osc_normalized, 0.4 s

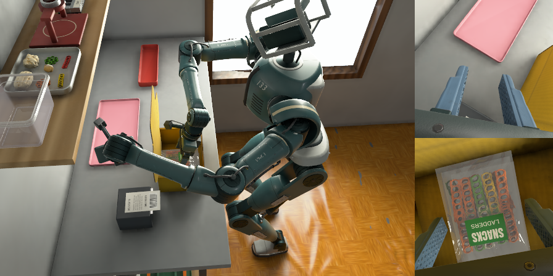R 413 127 59, 35 1 -94, 2 -100 0, 94. L 608 241 246, 24 -62 -75, -93 -36 0, 38. Base. Camera 373 991 1117, -5 -67 -74, -100 7 0

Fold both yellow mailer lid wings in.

[-0.019, -0.137, 0.341, 0.025, -0.023, 0.088, -0.60, 0.000, 0.000, 0.000, 0.000, 0.000, 0.000, 0.31, 0.000, 0.000, 0.000]
